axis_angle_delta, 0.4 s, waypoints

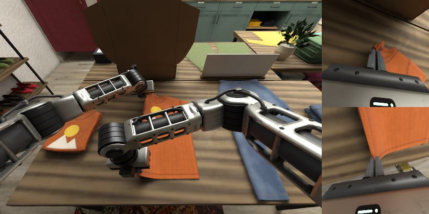R 254 76 872, 0 -13 -99, 0 -99 13, 3. L 630 76 874, 57 -10 -81, 0 -99 13, 3. Base. Head 0 49. Camera 118 0 1340, 66 0 -75, 0 -100 0

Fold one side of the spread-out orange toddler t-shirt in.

right position: -0.1 3.1 -2.8; rotation: -1.00 0.05 0.00 1.5; gripper: 0.4
left position: 0.0 3.0 -2.8; rotation: -1.00 0.03 -0.01 1.7; gripper: 0.4
base: 0.0 0.0 0.0
head: 0.1 0.0
